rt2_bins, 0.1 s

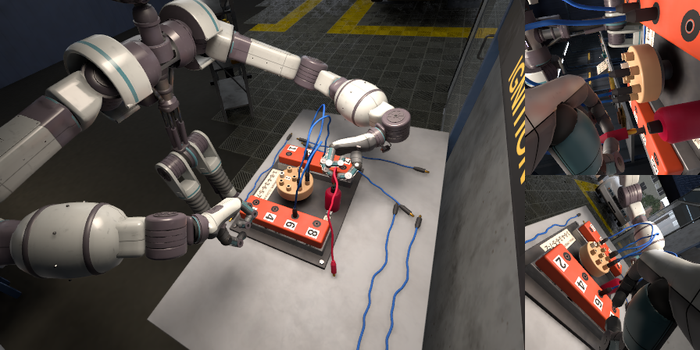R 497 -302 191, 40 22 -89, -3 97 23, 6, tips 24 39 133, 26 77 135, 8 54 93. L 639 -11 176, -5 -91 -42, 99 -1 -11, 0, tips 26 -44 132, 27 -73 135, 9 -56 78. Base. Camera 800 -596 807, -43 57 -70, 87 48 -14

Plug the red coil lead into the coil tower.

0 128 128 128 128 128 128 243 128 128 128 128 128 128 128 128 128 128 127 124 129 129 127 254 128 128 128 128 128 128 128 128 128 128 128 128
